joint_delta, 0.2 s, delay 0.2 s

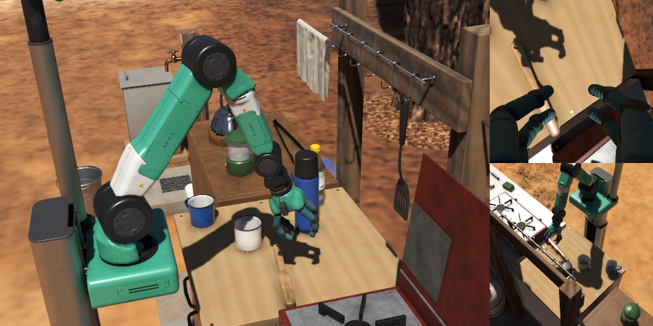R joints -11 32 129 26 -2 10, 512 83 171, 35 5 -93, 85 -44 29, 45, tips 18 -31 146, 18 31 147, -18 31 147, -18 -31 146. Torso joints 977. Camera 89 -1239 1072, 18 88 -45, 97 -23 -5

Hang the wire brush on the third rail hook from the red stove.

R497529476624555339501t500500500i500500499m500500500r500500500
